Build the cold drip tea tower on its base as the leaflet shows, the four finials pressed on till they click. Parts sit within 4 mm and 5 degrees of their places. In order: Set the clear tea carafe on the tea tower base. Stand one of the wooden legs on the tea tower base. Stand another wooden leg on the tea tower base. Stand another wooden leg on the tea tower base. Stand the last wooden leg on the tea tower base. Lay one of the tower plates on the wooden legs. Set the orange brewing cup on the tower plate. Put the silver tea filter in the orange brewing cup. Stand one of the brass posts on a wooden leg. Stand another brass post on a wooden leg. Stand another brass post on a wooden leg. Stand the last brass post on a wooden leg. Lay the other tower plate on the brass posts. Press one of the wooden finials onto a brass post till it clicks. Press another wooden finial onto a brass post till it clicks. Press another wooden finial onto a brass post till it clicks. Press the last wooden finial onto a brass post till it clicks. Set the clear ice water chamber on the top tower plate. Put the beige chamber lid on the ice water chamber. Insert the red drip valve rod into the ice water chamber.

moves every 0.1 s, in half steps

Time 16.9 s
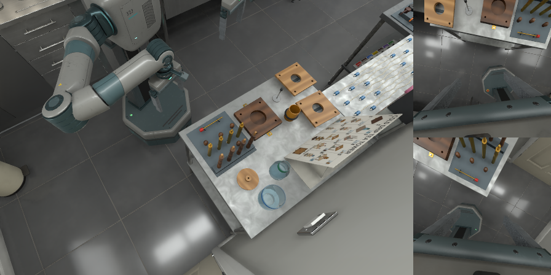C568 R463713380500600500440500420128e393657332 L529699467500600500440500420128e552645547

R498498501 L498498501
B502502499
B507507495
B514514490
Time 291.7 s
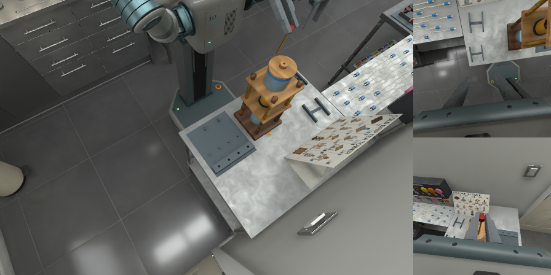C568 R564626387554567450424514436016e458598373 L614686463500600500417500444073e661644528

R547472513461470502500
R539482511465474502500
R530502511477482501500
R524518510
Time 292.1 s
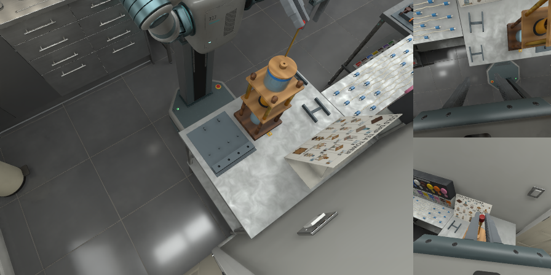C568 R571624389561558446433501425016e462596375 L614686463500600500417500444073e661644528

R514526507496496500500
R505524503
R499516502
R496510500
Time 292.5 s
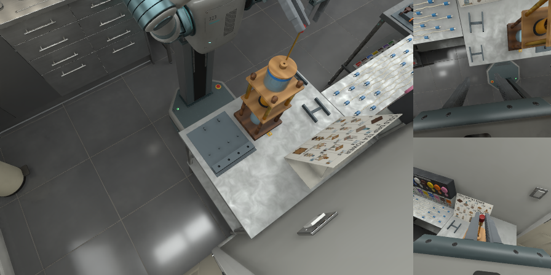C568 R573627389561558446434500425016e464597374 L614686463500600500417500445073e661644528

hold
hold
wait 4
R493498501
hold
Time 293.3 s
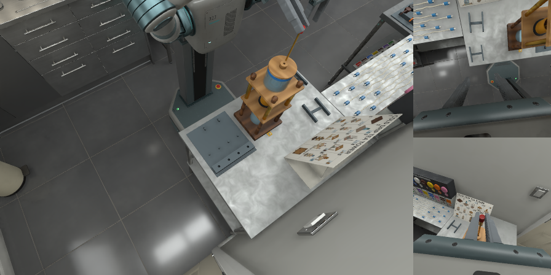C568 R572628389561558446434500425016e464598374 L614686463500600500417500444073e661644528

hold
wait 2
R496500500
R496506500501500498500
R496510500
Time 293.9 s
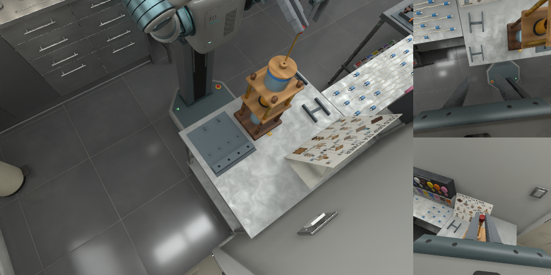C568 R572628389561558446434500425016e464598373 L614686463500600500417500445073e661644528

R496512500
R496514500501500498500
R497514501
R497514501
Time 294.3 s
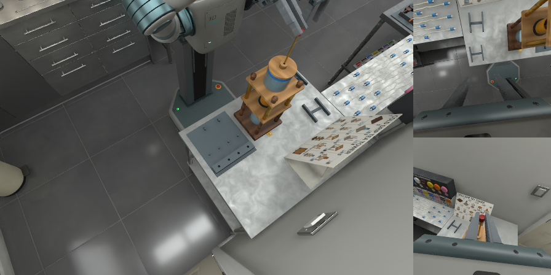C568 R572631389562557447434501425016e464599372 L614686463500600500417500445073e661644528

R497514501
R496510500
R496506500
hold
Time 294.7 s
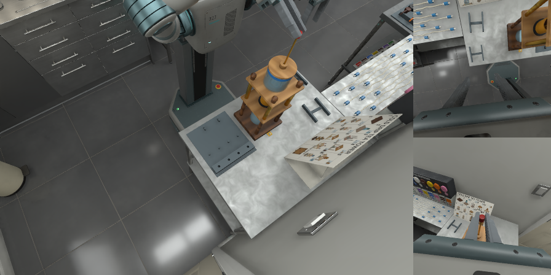C568 R572633389562558447434501425016e464599372 L614686463500600500417500445073e661644528

hold
hold
R496512503e500502500
R496526503e502504496
R496546503
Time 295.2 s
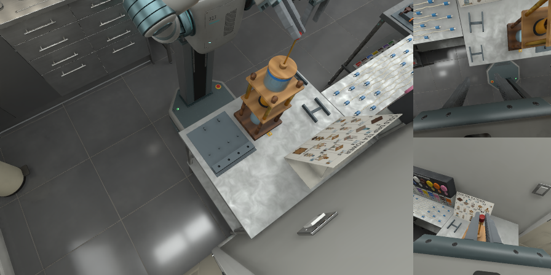C568 R572635389562557447434501425016e464599372 L614686463500600500417500444073e661645528

R496560500
R496572500
R496574500
R497574501
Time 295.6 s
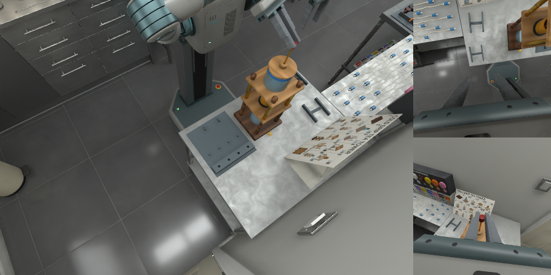C568 R572645389562557447434501425016e466602369 L614686463500600500417500445073e661645528

R496574503
R496572503e523520483
R495568502e522520484
R496556500e520516488
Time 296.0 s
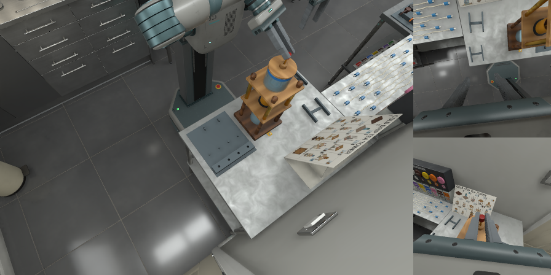C568 R572657389562557447434501425016e470605366 L614686463500600500417500445073e661645528

R496542500
R497528501
R496518503
R496510503
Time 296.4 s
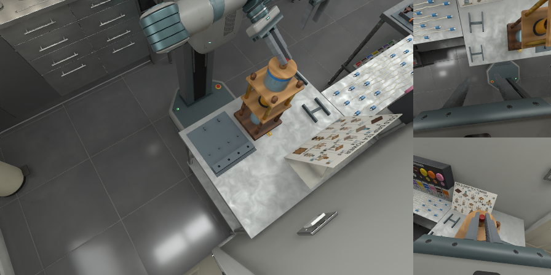C568 R572663389562557447434501425016e473607365 L614686463500600500417500445073e661644528

hold
R496502500
hold
hold
R497502501500500500517
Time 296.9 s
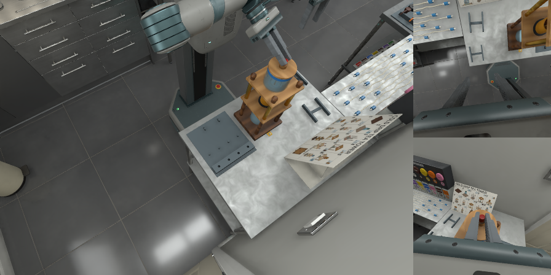C568 R572664389562557446434501425016e473607365 L614686463500600500417500444073e661644528

hold
hold
hold
hold
hold
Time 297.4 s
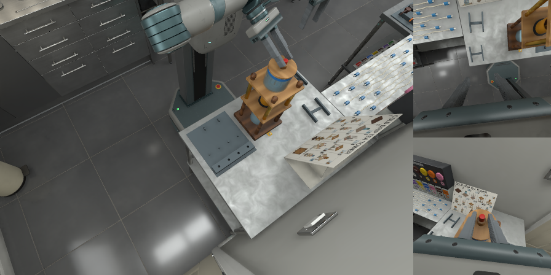C568 R572664389562557446434501425033e473607365 L614686463500600500417500445073e661644528

R496480500
R492462498
R477438488
R455430474
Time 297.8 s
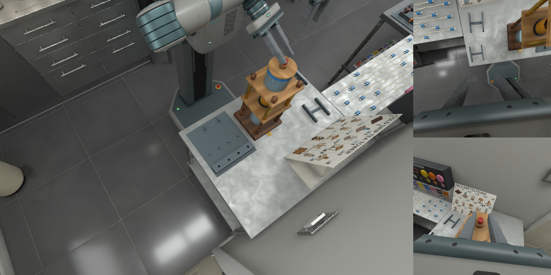C568 R571658388562557447434501425033e470606365 L614686463500600500417500445073e661644528

R423446453e385516483
R397474435e360540470
R379500421e345564464
R374514418e341580467
